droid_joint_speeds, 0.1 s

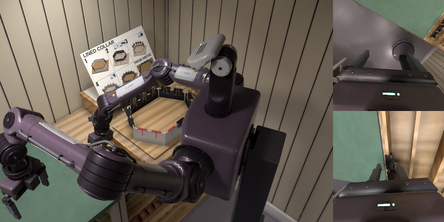R joints 81 16 -119 55 -44 17 -22, 615 -97 79, 10 26 -96, -33 -90 -27, 42. L joints -19 140 19 93 -77 45 116, 471 395 467, 0 0 -100, 0 -100 0, 110. Torso joints 876. Base. Camera -115 766 1313, 30 -68 -67, -91 -41 0

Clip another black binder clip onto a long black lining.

[0.21, 0.15, 0.08, 0.30, -0.16, -0.05, 0.06, 0.79, 0.01, 0.00, 0.00, 0.01, 0.00, 0.00, 0.00, 0.00, 0.001, 0.000, 0.000, 0.00]
